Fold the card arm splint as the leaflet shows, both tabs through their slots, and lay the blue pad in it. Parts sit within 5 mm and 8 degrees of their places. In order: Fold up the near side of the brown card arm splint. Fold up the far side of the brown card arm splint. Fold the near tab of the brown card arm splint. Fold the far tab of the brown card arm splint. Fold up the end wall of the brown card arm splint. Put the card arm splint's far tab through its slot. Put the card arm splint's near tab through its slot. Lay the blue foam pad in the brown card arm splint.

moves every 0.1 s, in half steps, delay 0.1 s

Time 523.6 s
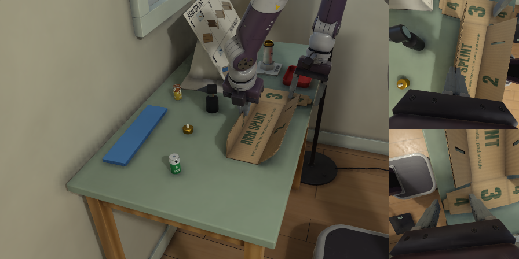C536 R577655495480597489409486540071e604531494 L528643464510592537591506459002e553531423

R486500504
R483500507500500500489
R479490509
R477480508500500504494
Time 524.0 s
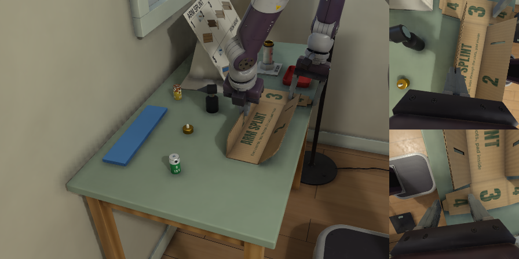C536 R576655495482598490409487540066e601531495 L528643464510592537591507459002e553531423

R477466506
R484464500501500503492
R477462501
R469462506499500502496
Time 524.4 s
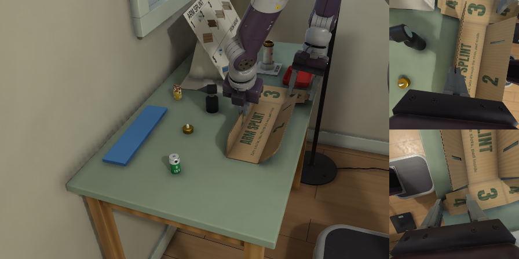C536 R573649496481598490409486539055e601526495 L527643465509592537592507460002e553531423

R459472512498500499500
R457486516497498494488
R477504508494498486500
R500518500491500479481
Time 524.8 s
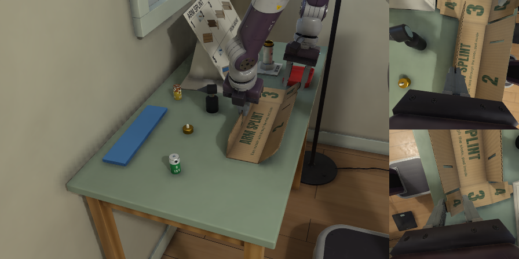C536 R567643497484598488408490539040e593520497 L527643465508592538592508461002e554531423

R506516497
R505516496
R510518494500500500500
R516520495
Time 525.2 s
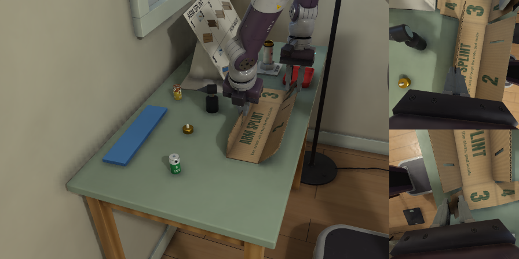C536 R569646497493599484408500539023e587521500 L527643465508592538592508461002e553531423

R520522493499500502497
R525522491
R525520491
R522522493
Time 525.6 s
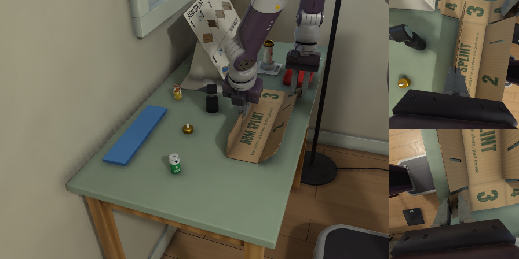C536 R573650496493598484408499538022e588525500 L527643465509592537592507460002e553531423

R517524498
R512524502499502497500
R506516501497502489500
R503506499493500480500
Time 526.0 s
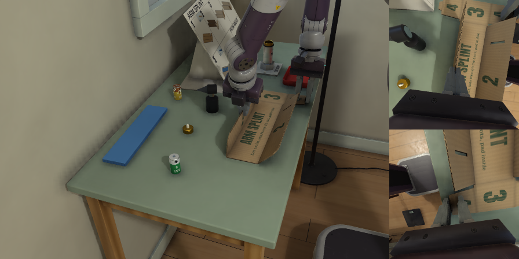C536 R576655495494598483408501539021e587530501 L528643465509592537591507460002e553531423

R499504497489500478497
R498504499489500478500
R498506499490500476493
R497506501495500484500
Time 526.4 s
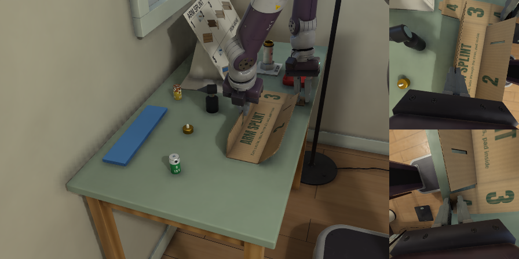C536 R576655495508597477409516538019e581530504 L528643465509592537591507460002e553531423

R497508501499500497495
R493508501502500513500
R494508499505500521500
R492508498508500523500
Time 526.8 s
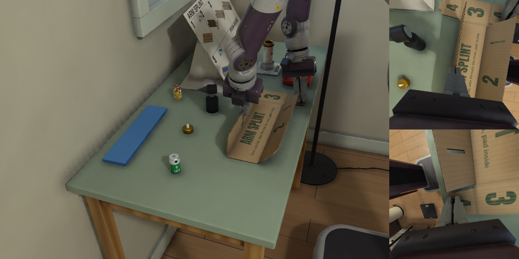C536 R575655496508597477409517539007e581530504 L528643465509592537591507460002e553531423

R493508501509500521500
R492510502509500521500
R492510502510498524500
R495512502508498523500
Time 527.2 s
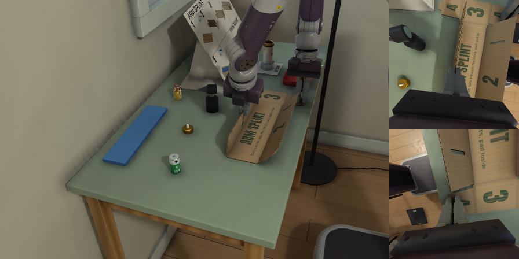C536 R575655496495598484408502540009e585530502 L528643465509592538591508460002e553531423

R495514502507500517500
R494516503505500512500
hold
R494514503498500499500
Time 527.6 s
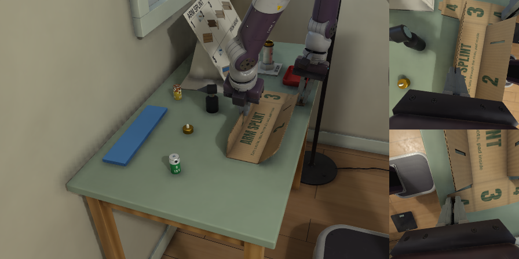C536 R576655496482598490409488539009e596530497 L528643465509592538591508460002e553531423

R495514502494500490500
R495512502491500484500
R495510502490500481500
R496508500490500481500
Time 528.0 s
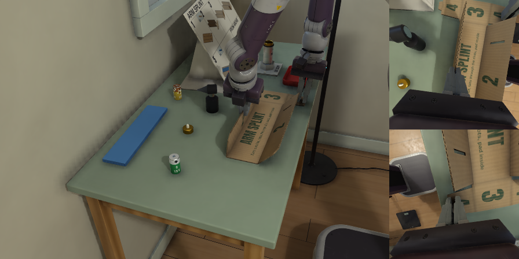C536 R576655496490599486408496539008e589530500 L528643465509592537591507460002e553531423

R496506500490498481500
R496506498489498483500
R498506499490500481500
R501504498491500479504
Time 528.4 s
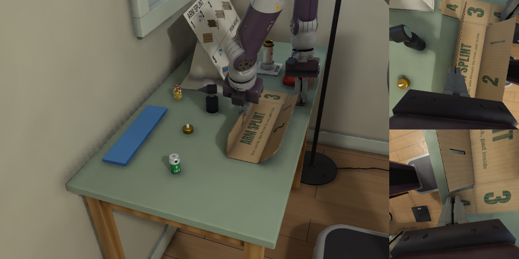C536 R575655496504598479408512538008e581530504 L528643465509592537591507460002e553531423

R503502499494500486500
R504502497497500496509
R505498496501500510500
R498494499506500519500
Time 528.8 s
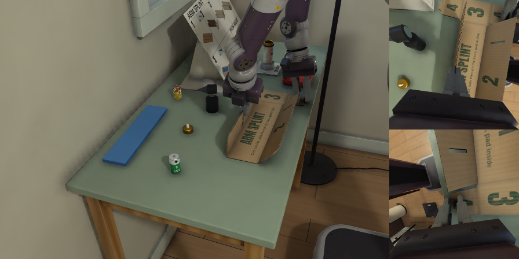C536 R577655495515596475411524538019e580531504 L528643465509592537591507460002e553531423

R498490499508500523500
R500474500508500523506
R504454502509500521500
R491452504508500515508
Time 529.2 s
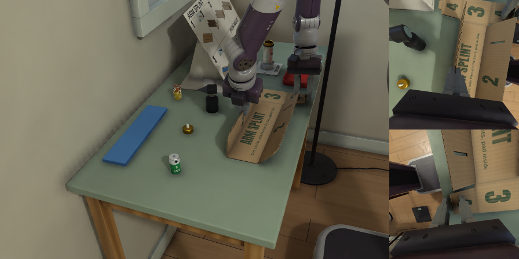C536 R577650495498598482408506539026e586523502 L528643465510592537591507460002e553531423

R471468512502500505500
R457482516497500496500
R449490523497500494508
R435492528497498494500
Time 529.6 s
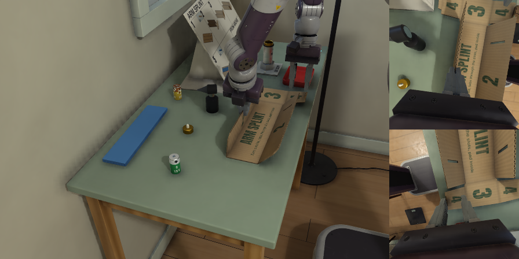C536 R571644497494598483408502539034e587519501 L528643465509592537591507460002e553531423

R426494533498500492508
R422498535499500493500
R419504536499500493508
R418508535497500494500
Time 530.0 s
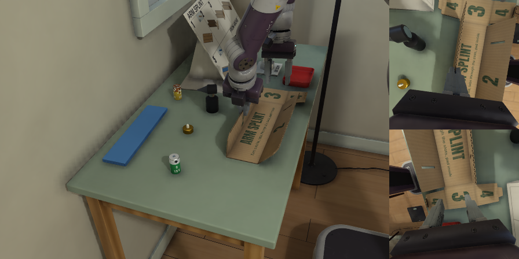C536 R555643505500598481408508539050e584524502 L528643465509592537591507460002e553531423

R421516533497500494509
R424526532498500495500
R436534527497500496500
R466530513
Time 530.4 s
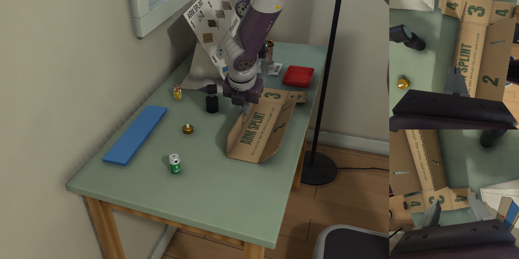C536 R537646512507598479409514538067e577539505 L528643465509592537591507460002e554531423

R490522501
R498512499
hold
hold
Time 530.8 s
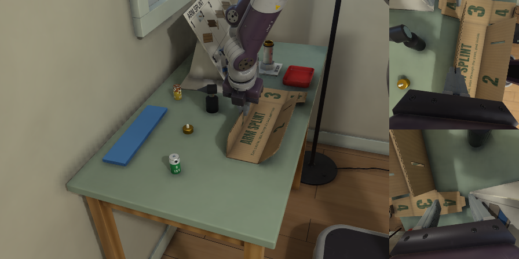C536 R533651514507597478409515538067e575548506 L528643465509592537591507460002e554531423

R508506498500502500500
R514514499500504500500
R509518500
R504516500500500500497
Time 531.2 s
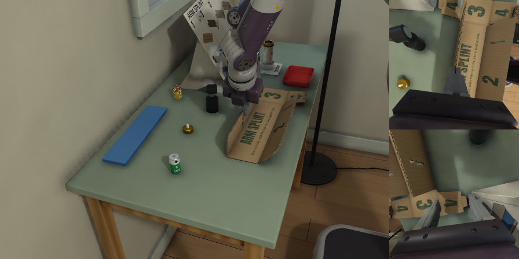C536 R534653514506597478409515540067e575547507 L528643465510592537591507460002e553531423

R506510497
R512502495
R513496493
R507486492499500497495
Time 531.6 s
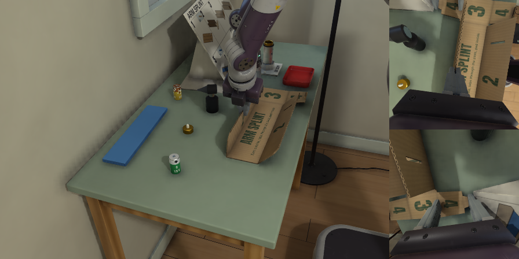C536 R535655514506597478409514540065e575548507 L528643465510592537591507460002e553531423

R502472492
R506466489500500500493
R514464487
R523464483498500499496
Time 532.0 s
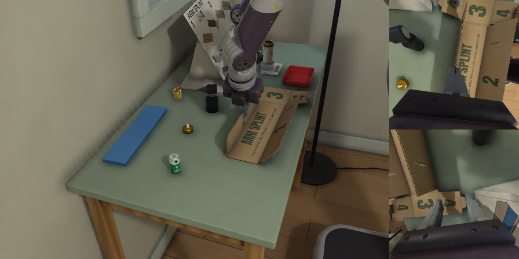C536 R536649512505598479409514540054e577540505 L528643465511592537591506458002e553531423

R531474480499500502500
R535488480503502506489
R519504490507502513500
R498518499508500518480
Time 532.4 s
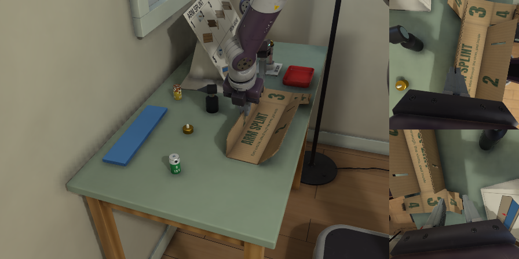C536 R541644509501598480409510541041e579533504 L529643464512592537590505458002e553531423

R492516502
R496512503501500503500
R490516506
R481520510
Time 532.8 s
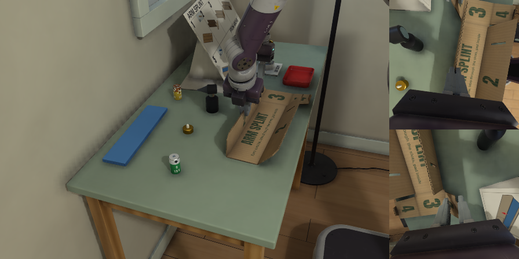C536 R540646510493598484409500542021e580532504 L529643464512592537590505458002e553531423

R475522512
R475520514
R476520514
R482520513
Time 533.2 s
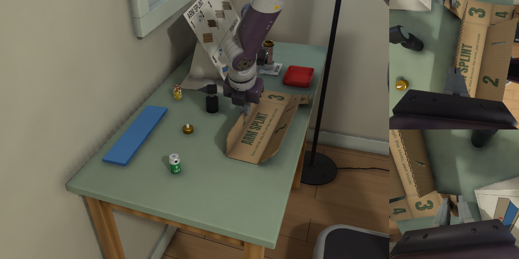C536 R536651513494598484409501542022e577538505 L528643465511592537591506458002e553531423

R487524511
R493524508502498505500
R497516501508498518500
R497506496512500532496
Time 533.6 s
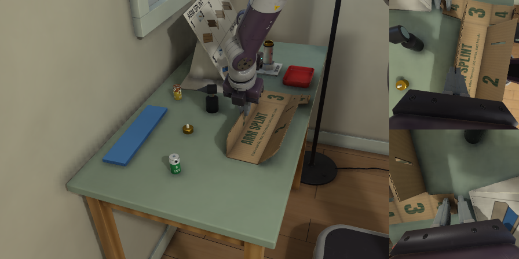C536 R533655515491598484409498541023e576542506 L528643465511592537591506458002e553531423

R500506496513500530505
R505508496510500519490
R509510496503500506493
R513512493497500494496
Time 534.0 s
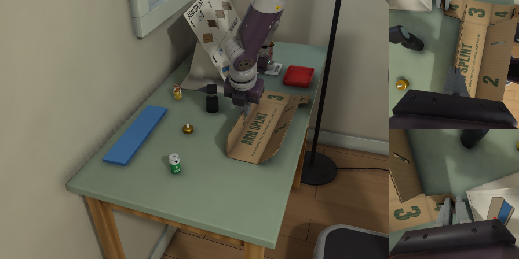C536 R532655515471595494412475540013e578538505 L528643464511592537591506458002e553531423

R514512491490500481500
R515516490485500469500
R515516492485500465500
R514516491488500468500
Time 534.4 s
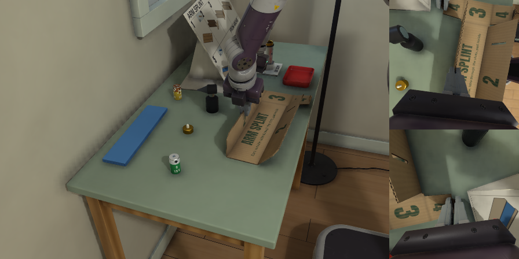C536 R533655515484598488409491541010e576542506 L529643464512592536590505457002e553531423

R511514492487500473497
R511514492489498478500
R511516492492498485500
R511514492
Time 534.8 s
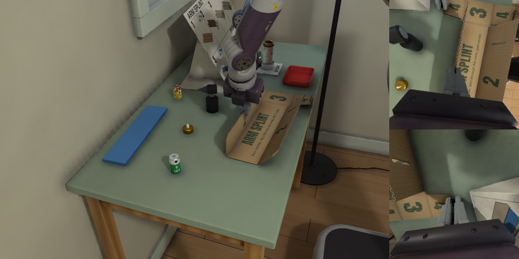C536 R533656515501598481410510542010e575548507 L529643464512593536590505457002e553531423

R511514492497498496503
R511512492502498505500
R508512493505498516497
R508510493507500520500
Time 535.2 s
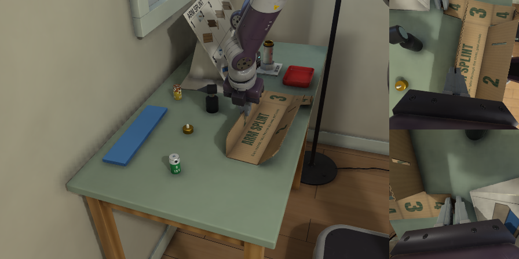C536 R533656515500598481409508542012e575547507 L529643464512593536590505457002e553531423

R507510492509500521500
R504508493509498521500
R502508492508498523497
R501506494507498520505
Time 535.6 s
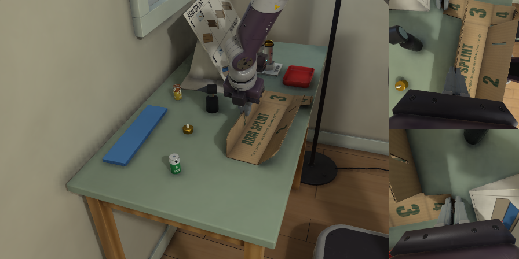C536 R533655515481598489410487541010e577540506 L529643464512593536590505457002e553531423

R501506498506500510503
R499504497502500501511
R499500497493498492500
R502498496488498480500
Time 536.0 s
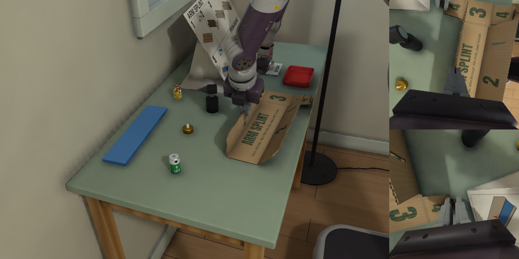C536 R532654515471596495412475540020e578537505 L529643464512593536590505457002e553531423

R503488499488500475506
R501468503490502476500
R501452503492500477500
R502462501496500486500
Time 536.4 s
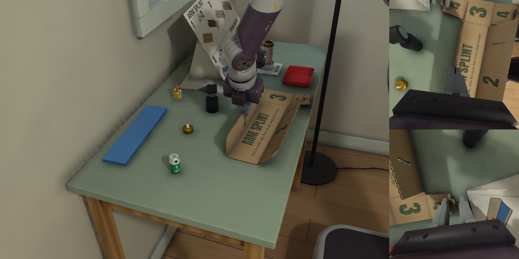C536 R533651515486598486409493541026e578538506 L529643464512593536590505457002e553531423

R501484498498500495500
hold
hold
R509514496497504496507
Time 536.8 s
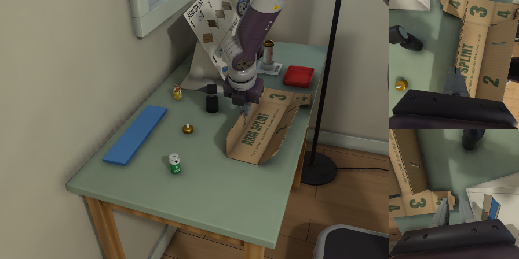C536 R533646515493599484409500541026e578537505 L529643464512593536590505457002e553531423

R517528493497506494500
R514536496
R505538498
R500532500
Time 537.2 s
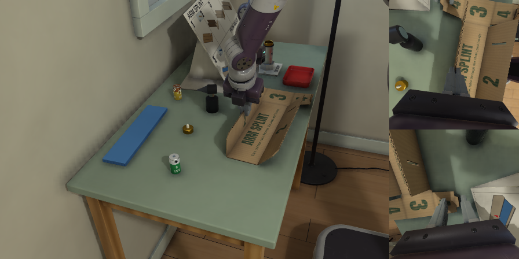C536 R535652514495598483410503544033e576542507 L529643464512593536590505457002e553531423

R500524500
R500514500
hold
hold
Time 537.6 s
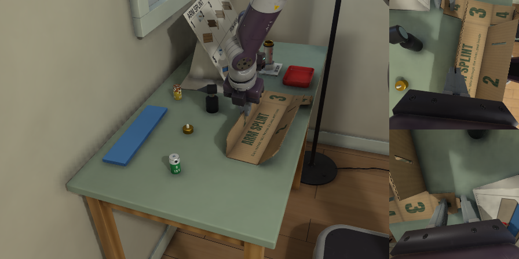C536 R535656514495598483410503544033e576544507 L529643464512593536590505457002e553531423

R501510498497500496503
R502512496497500494495
R505510496500500500500
R507510495502500508492
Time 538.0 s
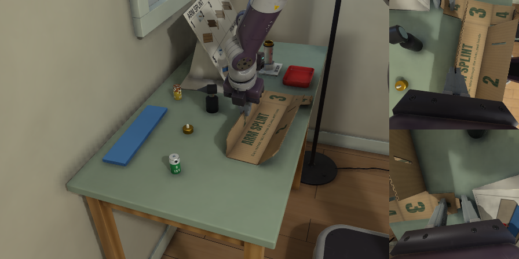C536 R535656515498598482410506544033e576545507 L529643464512593536590505457002e553531423

R506508494504500514500
R508508493505500512492
R508508493505500512500
R511508492505500512500
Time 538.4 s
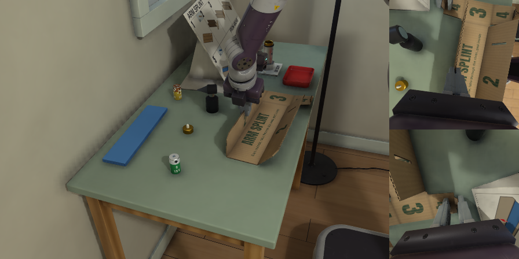C536 R535655515488598486410495544021e577541506 L529643464512593536590505457002e553531423

R511510492503500506500
hold
hold
R503502495491500486505
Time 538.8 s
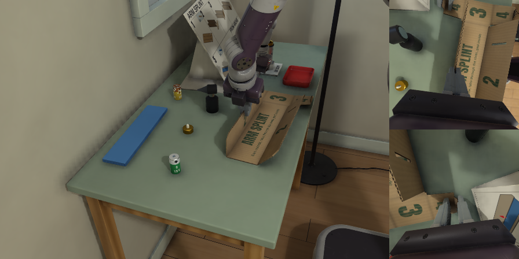C536 R535655515481598490411487544020e578538506 L529643464512593536590505457002e553531423

R502494496486500475521
R506488497483500468500
R512482495485500469508
R517488493491500479500
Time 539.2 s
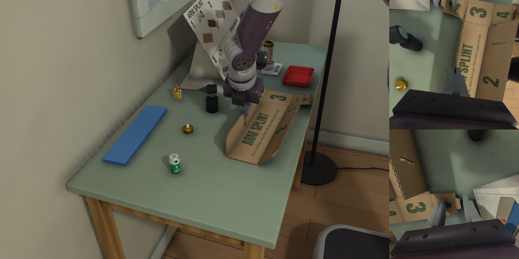C536 R536653514499598480411508544049e576543507 L529643464512593536590505457002e553531423

R518494492
R516488488
R515478485500498500496
R517470482
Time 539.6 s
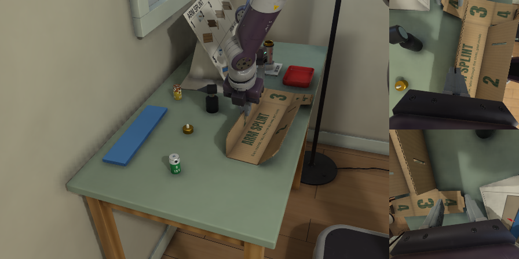C536 R539651512505597478411514544050e577541506 L529643464512593536590505457002e553531423

R522470480498500499497
R526474482501500503500
R526484482505500507493
R512500491506500514500
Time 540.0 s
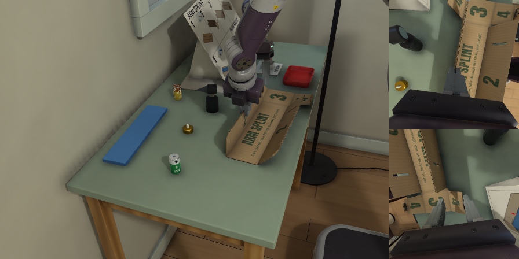C536 R543645509503598479411512544044e579533504 L529643464512593536590505457002e553531423

R498514499508500518483
R495516504507500513500
R498514499
hold
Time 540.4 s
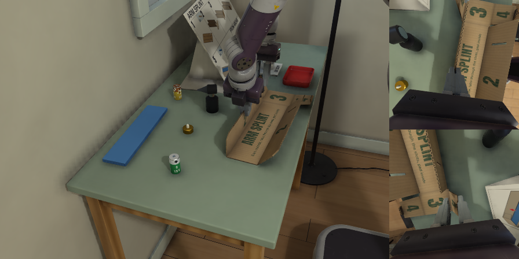C536 R544646508492598484410500544021e581529503 L529643464512593536590505457002e553531423

hold
hold
R489510508
R477518517
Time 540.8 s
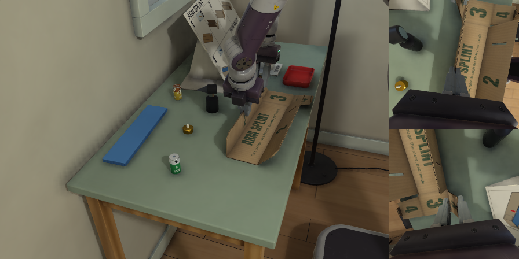C536 R544647508492598484410500544021e580531503 L529643464512593536590505457002e553531423

R472518519
R473516517500500500500
R477518517
R483522516
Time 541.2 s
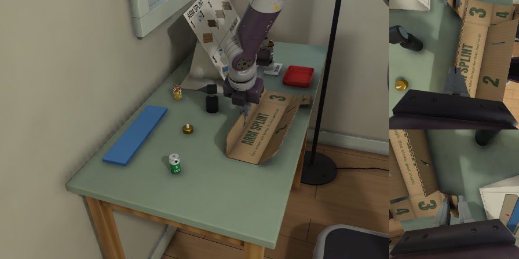C536 R539650511493598484410501544023e578536505 L529643464512593536590505457002e553531423

R489526512505500507500
R493528512508500511500
R500522509504500509500
hold
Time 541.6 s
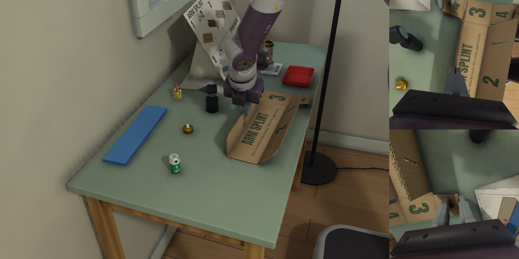C536 R536655513490598485410497544023e577540506 L529643464512593536590505457002e553531423

R503508504504500502500
hold
hold
R499506502506498510500
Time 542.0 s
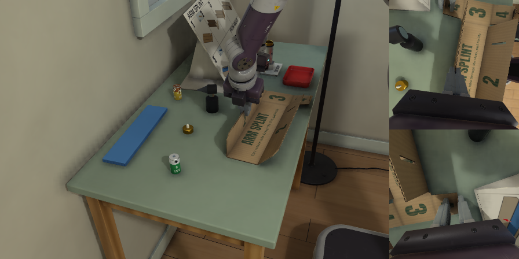C536 R536655514487598486411495544022e577540506 L529643464512592536590505457002e553531423

R498506499510498519497
R498506499511500522507
R500506500508500518490
R503508499
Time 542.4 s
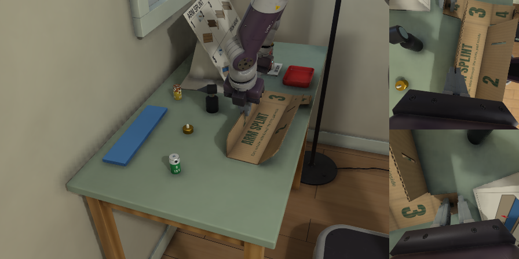C536 R536655514476597492412482543021e578537505 L529643464511592536590506457002e553532423

R505512498499500497494
R502512496493500487500
R502512496489500478500
R504512497487500473500
